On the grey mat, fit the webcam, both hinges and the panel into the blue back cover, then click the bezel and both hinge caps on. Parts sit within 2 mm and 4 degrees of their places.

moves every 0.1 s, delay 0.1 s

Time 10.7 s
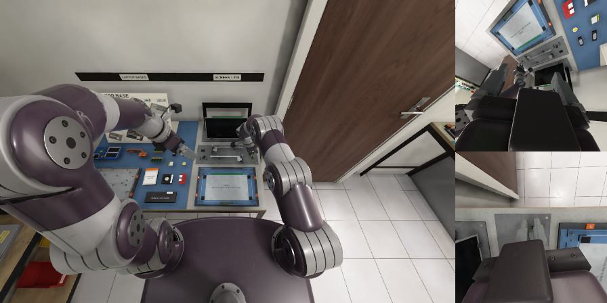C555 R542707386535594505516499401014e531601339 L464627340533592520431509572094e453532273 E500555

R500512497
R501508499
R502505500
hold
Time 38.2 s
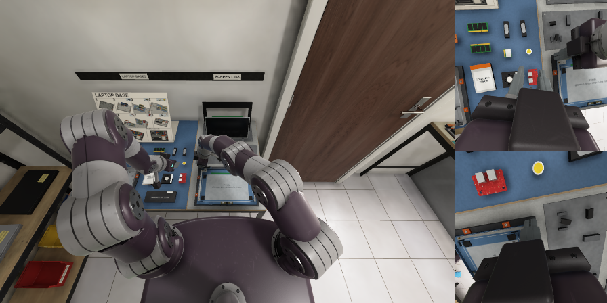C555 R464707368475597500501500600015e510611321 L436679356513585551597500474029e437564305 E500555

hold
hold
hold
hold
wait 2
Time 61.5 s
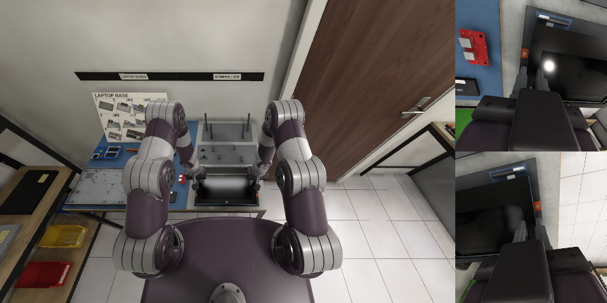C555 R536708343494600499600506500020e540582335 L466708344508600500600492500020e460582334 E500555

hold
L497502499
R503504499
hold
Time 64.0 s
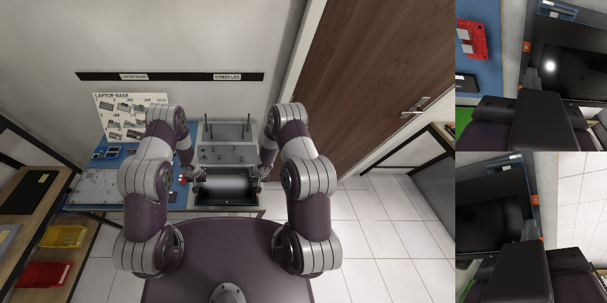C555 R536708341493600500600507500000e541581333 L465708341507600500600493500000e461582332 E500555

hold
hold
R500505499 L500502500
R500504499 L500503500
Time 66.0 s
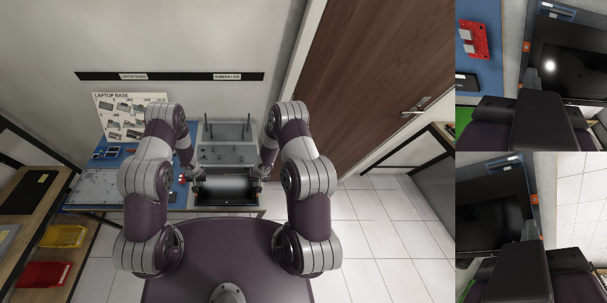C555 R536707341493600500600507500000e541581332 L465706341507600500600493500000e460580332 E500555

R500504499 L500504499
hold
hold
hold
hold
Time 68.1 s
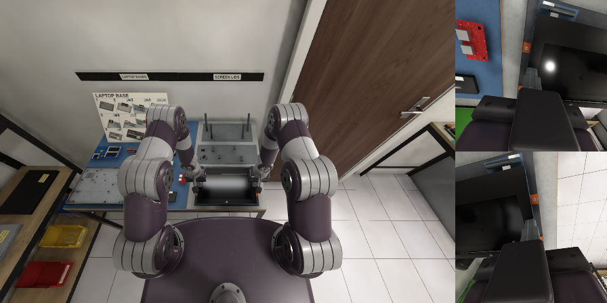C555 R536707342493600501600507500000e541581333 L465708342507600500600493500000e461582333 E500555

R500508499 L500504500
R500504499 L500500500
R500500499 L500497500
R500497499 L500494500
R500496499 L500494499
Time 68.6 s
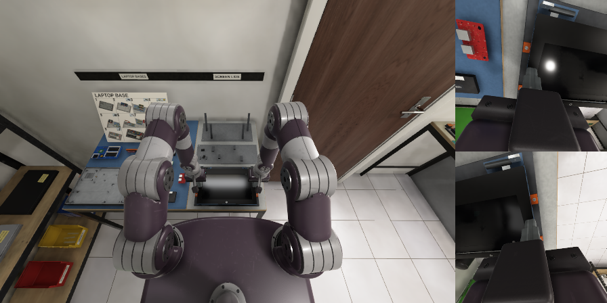C555 R536707340493600500600507500000e541580332 L465707341507600500600493500000e461580332 E500555

R500498499
R500503498 L500503499
R500506499 L500507499
hold
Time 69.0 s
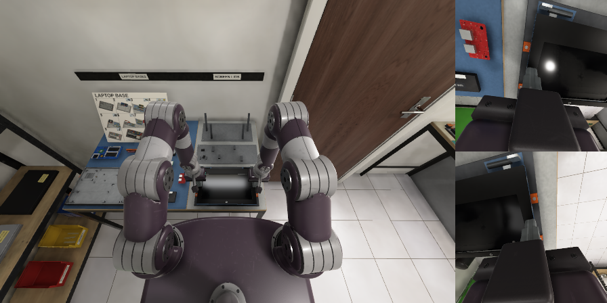C555 R536707340493600500600507500000e541581332 L465707341507600500600493500000e460581332 E500555

hold
hold
hold
hold
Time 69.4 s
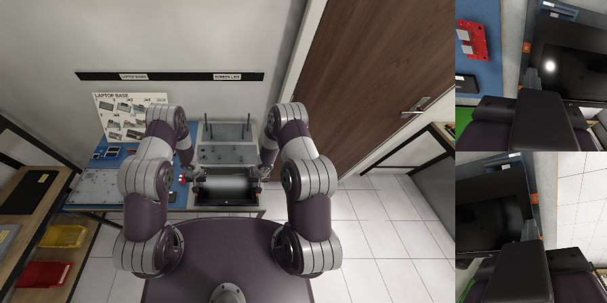C555 R536707340493600500600507500000e541581332 L465708341507600500600493500000e461582332 E500555

R500503499 L500501500
hold
L500500501
hold
hold
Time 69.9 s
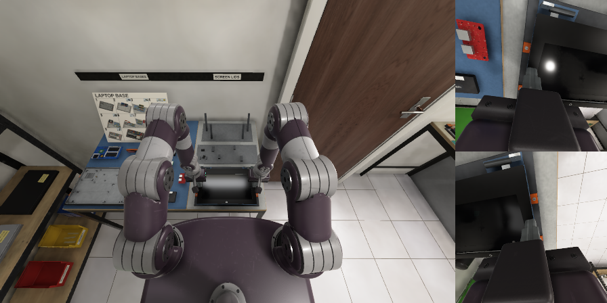C555 R536707340493600500600507500000e541581332 L465708341507600500600493500000e461582333 E500555

hold
hold
R500505499 L500503500
R500507499 L500505500
R500509499 L500506500
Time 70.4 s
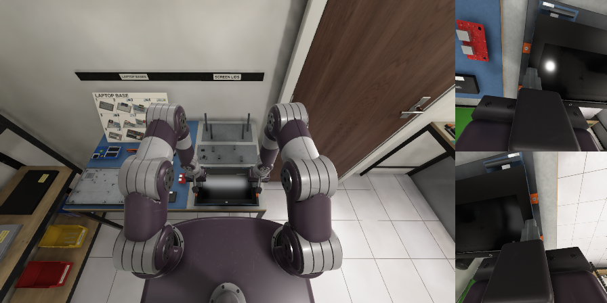C555 R536707341493600500600507500000e541581333 L465708342507600500600493500000e461582333 E500555

R500511499 L500508500
hold
hold
hold
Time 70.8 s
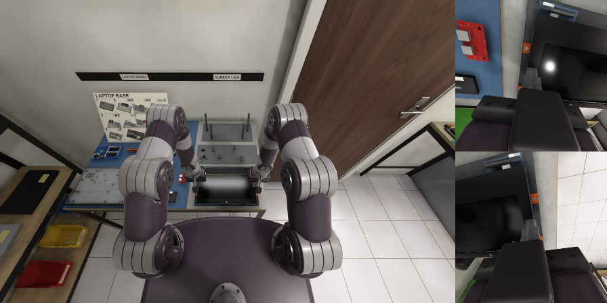C555 R536707341493600501600507500000e541581333 L465708342507600500600493500000e461582334 E500555

hold
hold
R500508499 L500504500
R500504499 L500500500
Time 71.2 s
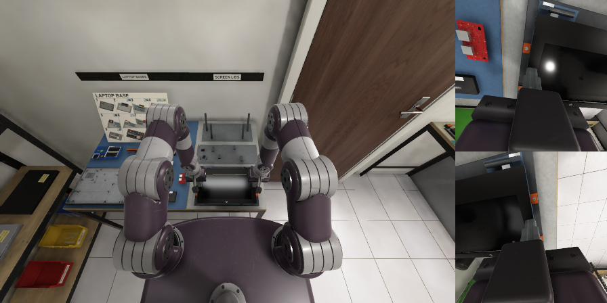C555 R536707341493600501600507500000e541581333 L465708342507600500600493500000e461582333 E500555

R500500499 L500497500
R500497499 L500494500
R500496499
R500498499
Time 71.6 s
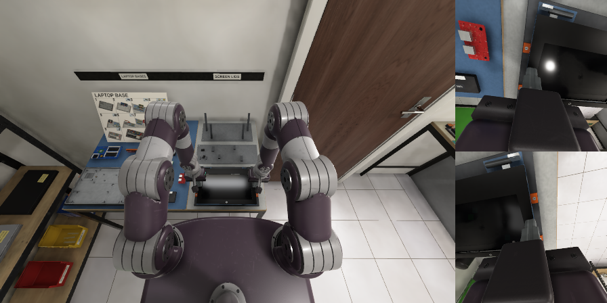C555 R536706340493600500600507500000e541580331 L465706341507600500600493500000e461580332 E500555

R500502499 L500502499
R500506499 L500505499
L500505499
R500503499
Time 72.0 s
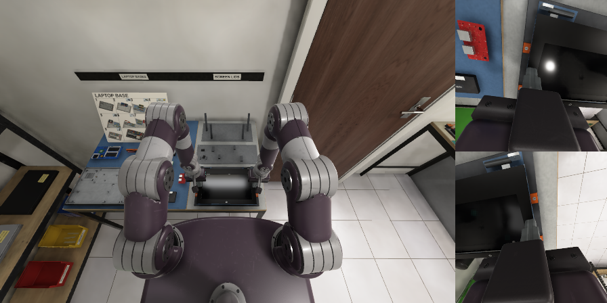C555 R536707340493600500600507500000e541581332 L465708341507600500600493500000e461582332 E500555

hold
hold
hold
L500501500
R500503498 L500500501
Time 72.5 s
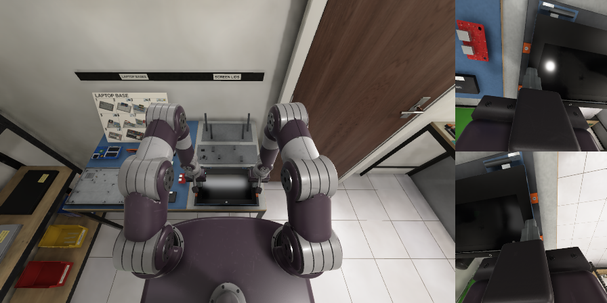C555 R536707340493600500600507500000e541581332 L465708342507600500600493500000e461582333 E500555

hold
hold
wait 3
R500505498 L500503501
R500507498 L500505501
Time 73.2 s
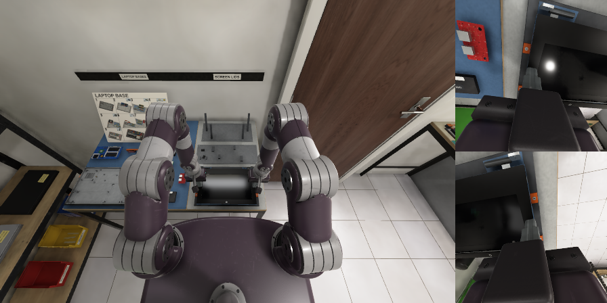C555 R536707340493600500600507500000e541581332 L465708342507600500600493500000e461582333 E500555

R500509498 L500506501
R500511498 L500508501
hold
hold
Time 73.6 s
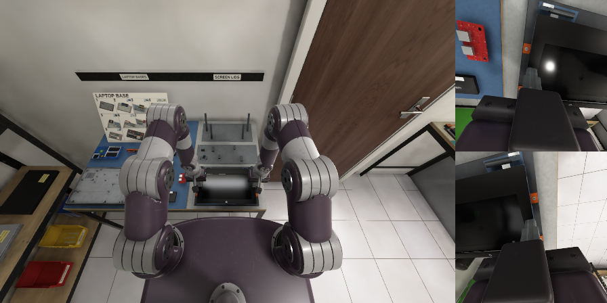C555 R536708341493600501600507500000e541582333 L465708343507600500600493500000e460582334 E500555

hold
hold
hold
R500508498 L500504501
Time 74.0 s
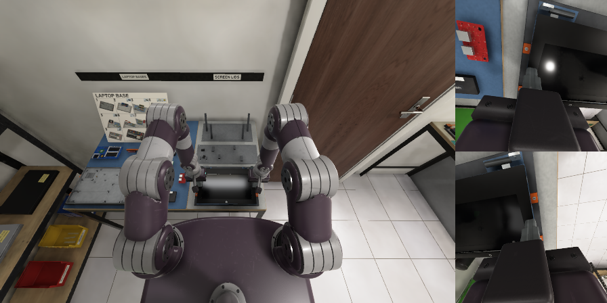C555 R536707341493600501600507500000e541581333 L465708343507600500600493500000e460582334 E500555

R500504498 L500501501
R500500498499500500500 L500497501
R500497498 L500494501
L500494500
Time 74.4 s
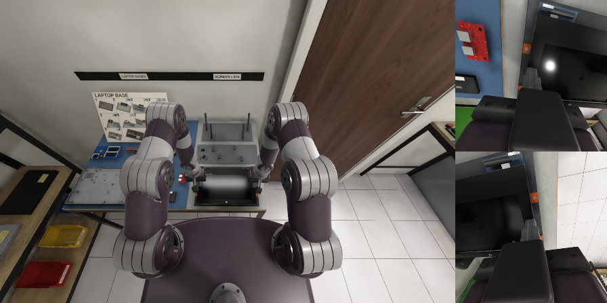C555 R536707339493600499600507500000e541580331 L465707341507600499600493500000e461580332 E500555

L500497499
R500502499 L500503499
R500505500 L500506499
R500504499 L500504499
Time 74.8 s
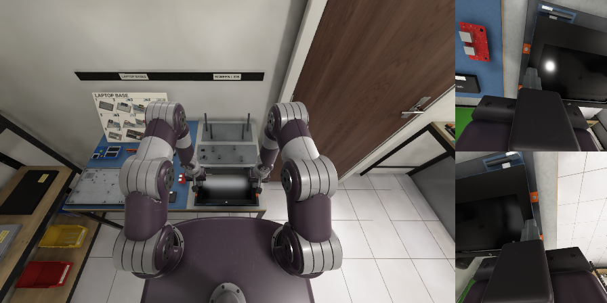C555 R536707340493600500600507500000e541581332 L465708342507600500600493500000e460581333 E500555

R500503499 L500502499
hold
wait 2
R500503500
R500503501 L500500498
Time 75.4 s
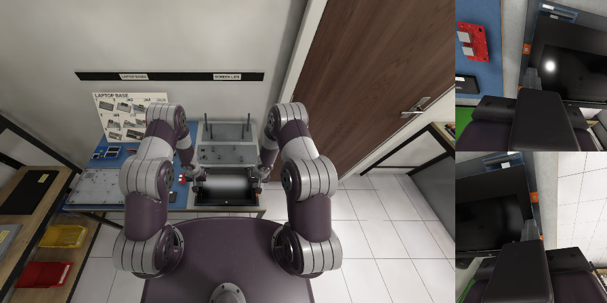C555 R536707340493600500600507500000e541581332 L465708342507600500600493500000e461582333 E500555

hold
hold
hold
hold
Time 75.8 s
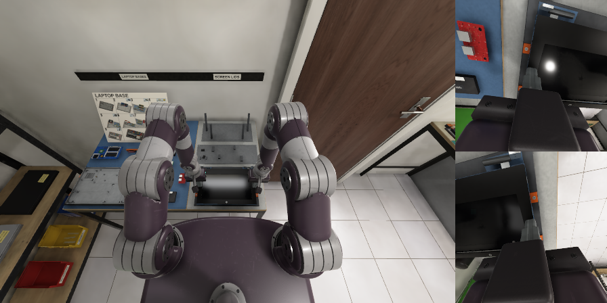C555 R536707340493600499600507500000e541581333 L465708342507600500600493500000e460582333 E500555

hold
R500505501 L500503499
R500507501 L500505499
R500509501 L500506499
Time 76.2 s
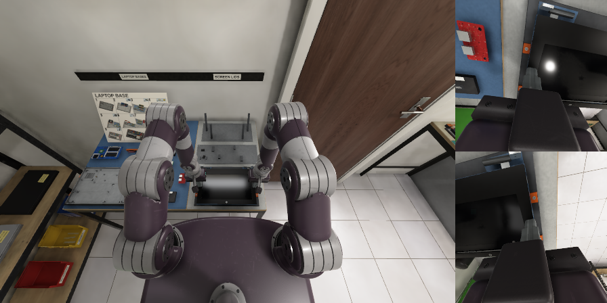C555 R536707340493600500600507500000e541581333 L465708342507600500600493500000e461582333 E500555

R500511501 L500508499
hold
hold
hold
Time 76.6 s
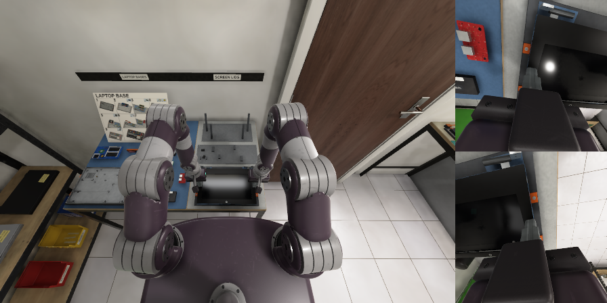C555 R537708341493600500600507500000e541582334 L465708343507600501600493500000e461582334 E500555

hold
hold
R500507501 L500504499
R500504501 L500500499
R500500501 L500497499
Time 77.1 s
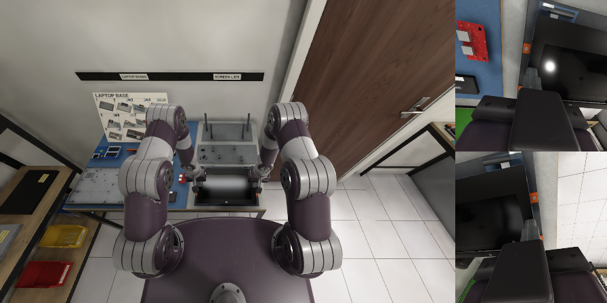C555 R537707340493600499600507500000e541581333 L465708342507600500600493500000e461581333 E500555

R500497500 L500494499
R500496500
hold
R500502500 L500502499
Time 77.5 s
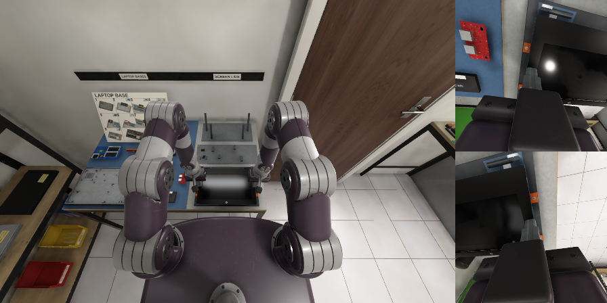C555 R536706340493600500600507500000e541580332 L465706341507600500600493500000e460580332 E500555

R500506500 L500506499
R500505499
hold
hold
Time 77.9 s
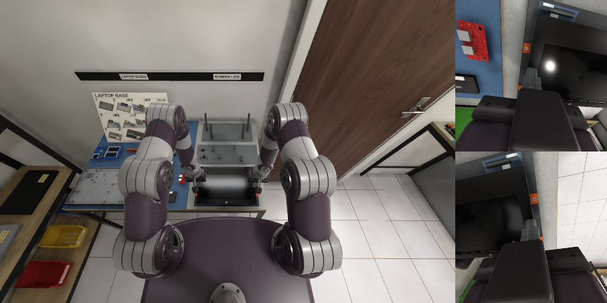C555 R536708340493600500600507500000e541581332 L465708341507600500600493500000e461582332 E500555

hold
hold
R500494499500500500510 L500493499
R501486500500500500517 L500484500500501500519
R503476502502499500500 L500473506502502500500
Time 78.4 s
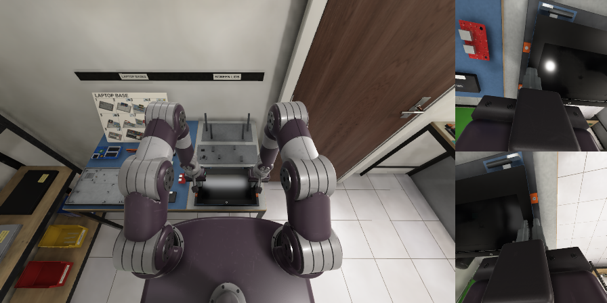C555 R537705340493600500600507500017e541579332 L465704341507600500600493500015e461578332 E500555

R507471503504498500507 L500468513504503500500
R513472506507497500500 L501475530509506500500
R518476508510496500506 L502486547512509500500
R526477512514495500500 L502494557515511500500
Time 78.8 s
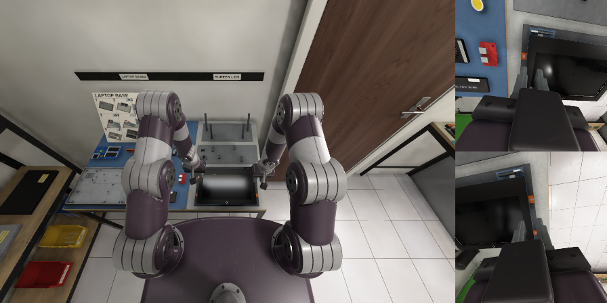C555 R542694344492599510600507505030e546568324 L466695354508599511599494490019e460570330 E500555

R532477514516493500500 L502498558515512500500
R534478514518492500500 L502502557516511499500
R534480515518493500500 L501505554515510499500
R530484513516494499500 L501505544513509500500
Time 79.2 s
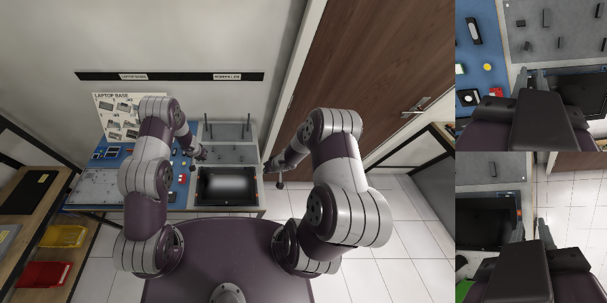C555 R555684351489593534598505517030e557566305 L466696378512595530596497473019e458578332 E500555

R525488511514494499500 L501504533510507500500
R520492509511495500500 L500503522507504500500
R515494506508497500500 L500501513504502500500
R509496504505498500500
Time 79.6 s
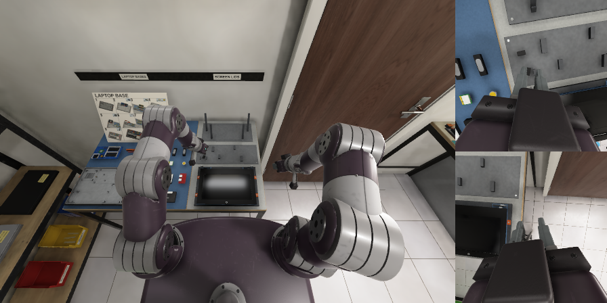C555 R564681355486586548597502525030e562569298 L467698388514591538594500466019e457584333 E500555

R505497502503499500500
R502498500502500500500
R500499499
hold
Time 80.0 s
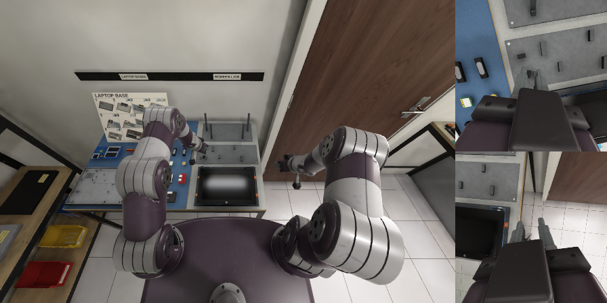C555 R566680356486585551597501526030e563569297 L467698389514591539594500466019e457584333 E500555

hold
hold
L499506498
L499512498500501500500
L498517497500502499500
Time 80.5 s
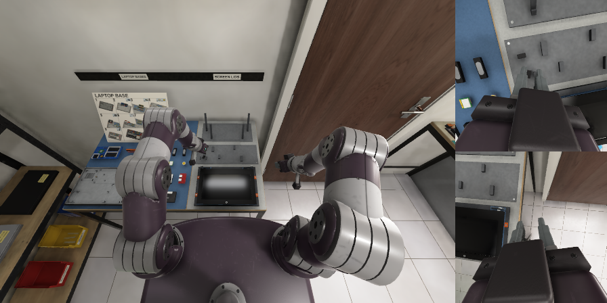C555 R566680356486585551597501526030e563569297 L466700389514591538594500465019e457587333 E500555

L498520497500502499500
L499518499501502500500
L500513501501501500500
L501509501
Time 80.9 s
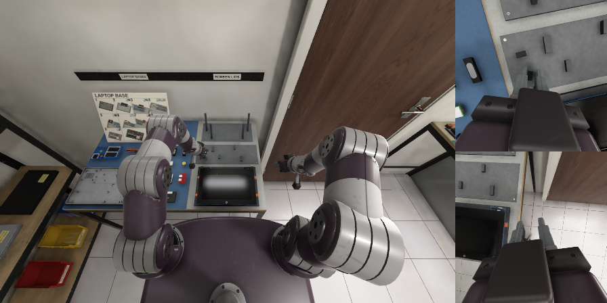C555 R566680356486585551597501526030e563569297 L466708389516591538593500463019e456594334 E500555

L501506501
hold
L500502500500500500490
hold
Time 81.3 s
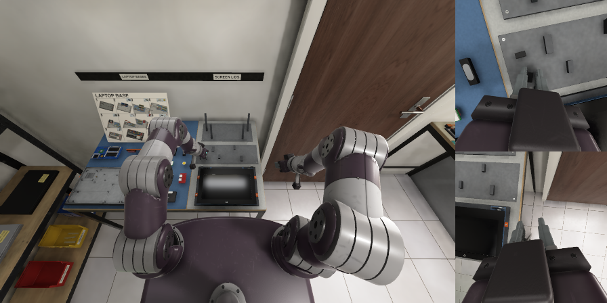C555 R566680356486585551597501526030e563569298 L466709390516591538593499463018e456596335 E500555

hold
hold
hold
hold
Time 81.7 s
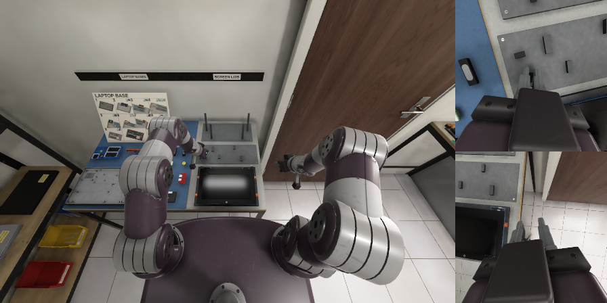C555 R566680356486585551597501526030e563569298 L466709389516591538593499463010e456595335 E500555

L499494500
L500485500
L505474498500503500500
L511469495500506500500
Re500500502 L523476490500513500500e509480494
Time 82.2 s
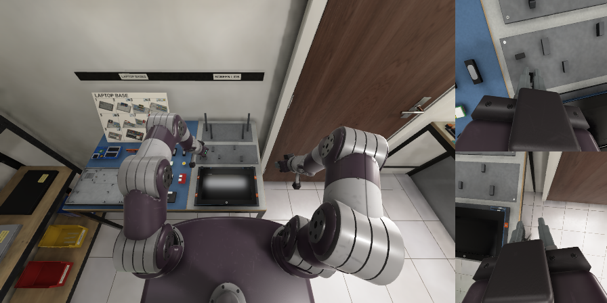C555 R566680356486585551597501526030e563569297 L468702389517591538592499460010e457586333 E500555

L535487487500520500500
L544494484500524500500
L548495483500526500500
L549496481500527500500
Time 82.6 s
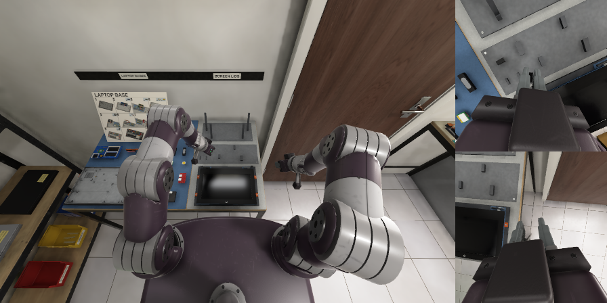C555 R566679356486585551597501526030e563568298 L483695384527591532576500435010e465582332 E500555

L549497481500528500500
L549497481500528500500
L548498481500528500500
L548499481500527499500
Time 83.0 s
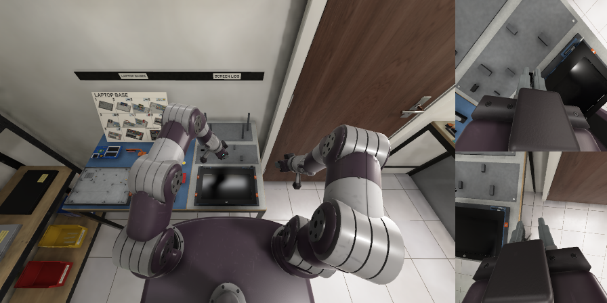C555 R566679356486585551597501526030e563568298 L504694376537591518544500410010e475582331 E500555

L546500481500526499500
L540503483500523500500
L533506486500520500500
L522513491500513499500
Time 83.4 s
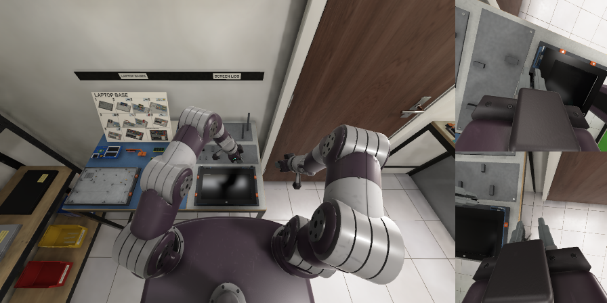C555 R566679356486585551597501526030e562568298 L523695369540591504509500400010e484587330 E500555

L511518495500507499500
L503516497
L500509499
L499504499
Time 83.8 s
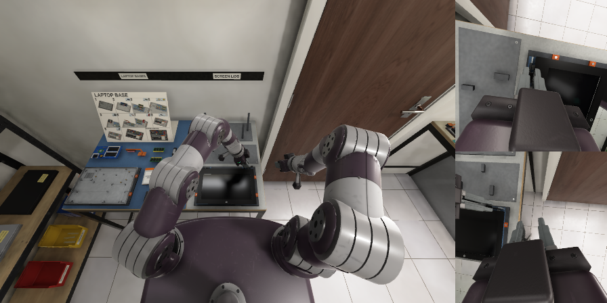C555 R566680356486585551597501526030e562568298 L528702367541591500499500400010e487593331 E500555

hold
hold
hold
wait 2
L499501500
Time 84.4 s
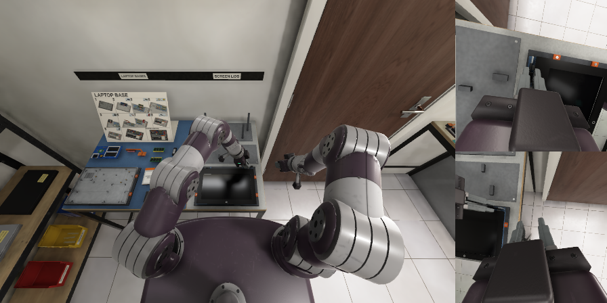C555 R566680356486585551597501526030e563568298 L528703367541591500500500400010e487594331 E500555

L499503501499500499500
L499504500
L499503499
L500502499
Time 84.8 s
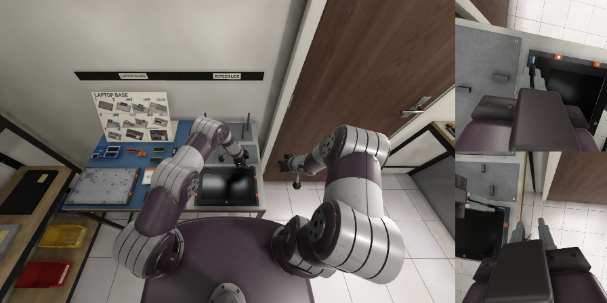C555 R566680356486585551597501526030e563568298 L528705368542591499500499400010e486596332 E500555

L500500499
hold
hold
L499499499500500500505
hold
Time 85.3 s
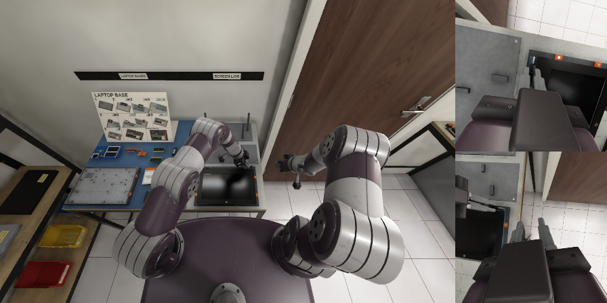C555 R566680356486585551597501526030e563568298 L528705368542591499500499400010e486596332 E500555

hold
hold
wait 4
L499496499
L499495499
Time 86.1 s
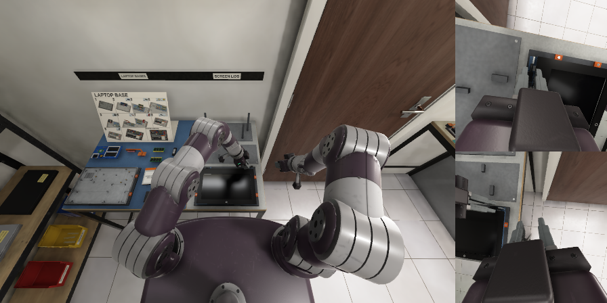C555 R566680356486585551597501526030e563568298 L528705368542591499500499400015e486596332 E500555

L501495500
L502496501501500500484
L501497501
hold
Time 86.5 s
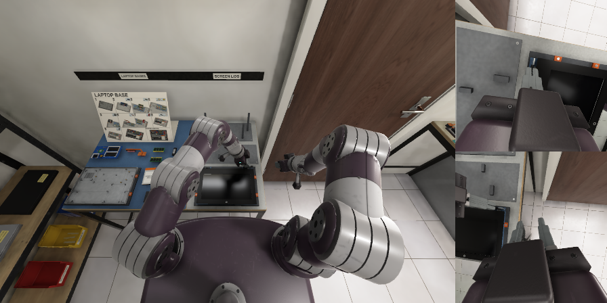C555 R566680356486585551597501526030e563568298 L528703368542591500500500400000e487595332 E500555

L499501499
L499502499
L500502499
L500502499
